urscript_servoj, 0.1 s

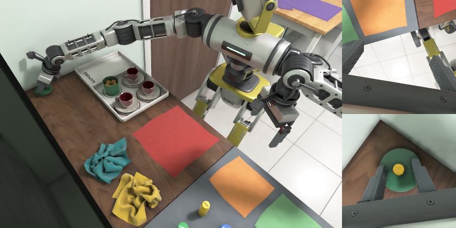R joints 69 53 -65 35 56 -56 38, 569 -656 27, 36 -43 -83, -77 -64 0, 43. L joints 102 60 -71 129 114 -108 34, 303 218 222, 0 0 -100, -63 -78 0, 110. Torso joints 320. Base. Camera 813 236 750, -53 -38 -76, -63 78 5
servoj([1.2039, 0.9278, -1.1299, 0.6144, 0.9781, -0.9762, 0.6557]) # right
rq_move(156) # right
servoj([1.7803, 1.0558, -1.2460, 2.2521, 1.9870, -1.8900, 0.6006]) # left
rq_move(0) # left
set_torso([0.320])
set_base([0.000, 0.000, 0.0000])

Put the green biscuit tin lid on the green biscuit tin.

servoj([1.2012, 0.9249, -1.1300, 0.6087, 0.9793, -0.9714, 0.6544]) # right
rq_move(168) # right
servoj([1.7806, 1.0535, -1.2464, 2.2502, 1.9870, -1.8908, 0.6014]) # left
set_base([0.000, 0.000, 0.0001])
